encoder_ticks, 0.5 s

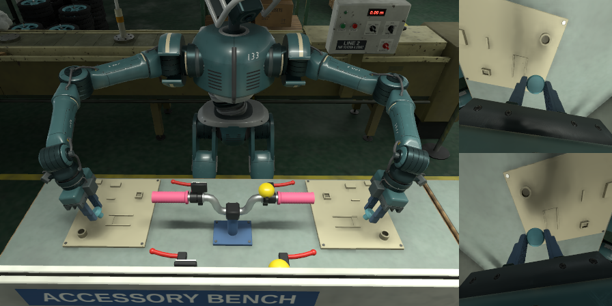R joints 94 59 -104 72 -74 79 -79, 519 -404 921, 0 19 -98, -100 1 0, 34. L joints 85 59 -91 72 -80 82 -78, 523 395 919, 0 -19 -98, 100 0 0, 34. Torso joints 390. Base. Camera 1116 -10 1654, -76 0 -65, 0 100 0
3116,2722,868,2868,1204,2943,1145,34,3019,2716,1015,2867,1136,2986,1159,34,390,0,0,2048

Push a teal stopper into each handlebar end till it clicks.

3048,2739,956,2840,1419,2946,1066,0,2953,2733,1102,2847,1351,2974,1091,0,391,0,0,2048
